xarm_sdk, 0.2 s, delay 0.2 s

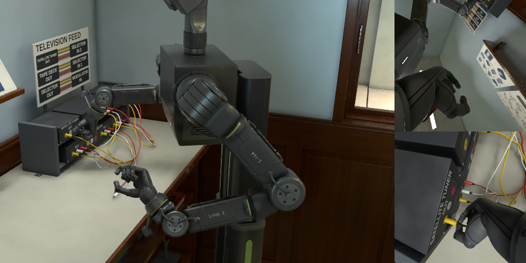R 403 -513 143, 82 34 -46, -27 -47 -84, 0, tips 13 32 90, 15 46 92, 6 38 53, -8 34 48, -18 34 43. L 284 156 292, 91 3 41, 17 89 -43, 11, tips 14 -23 91, 14 -56 92, 6 -37 63, -8 -34 56, -18 -33 50. Base. Camera 345 1395 892, -20 -91 -36, -98 21 3
right.set_servo_cartesian([402.9, -513.2, 143.0, -118.4, -17.1, -58.7])
right.set_gripper_position(0)
right.move_thumb(13.5, 31.6, 90.4)
right.move_index(15.5, 45.7, 92.4)
right.move_middle(5.8, 37.7, 53.1)
right.move_ring(-8.2, 34.3, 48.2)
right.move_little(-18.1, 34.3, 43.2)
left.set_servo_cartesian([284.0, 156.4, 291.6, -46.7, 53.3, -51.1])
left.set_gripper_position(112)
left.move_thumb(14.3, -23.1, 90.7)
left.move_index(14.3, -55.7, 92.1)
left.move_middle(5.6, -36.9, 62.6)
left.move_ring(-8.3, -33.9, 55.7)
left.move_little(-18.0, -33.0, 50.2)
base.move(0.0, 0.0, 0.0)

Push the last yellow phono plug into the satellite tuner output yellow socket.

right.set_servo_cartesian([404.1, -512.8, 143.1, -118.2, -17.4, -58.6])
right.set_gripper_position(2)
right.move_thumb(17.0, 48.6, 78.9)
right.move_index(19.5, 27.7, 78.5)
right.move_middle(5.8, 37.8, 53.9)
right.move_ring(-8.2, 34.5, 48.0)
right.move_little(-17.9, 34.4, 43.0)
left.set_servo_cartesian([285.3, 155.3, 291.3, -46.6, 53.4, -51.1])
left.move_thumb(14.4, -22.5, 90.7)
left.move_index(14.3, -55.5, 92.0)
left.move_middle(5.5, -36.9, 62.7)
left.move_ring(-8.5, -34.1, 54.9)
left.move_little(-17.4, -33.1, 49.6)
base.move(0.2, -0.1, 0.0)
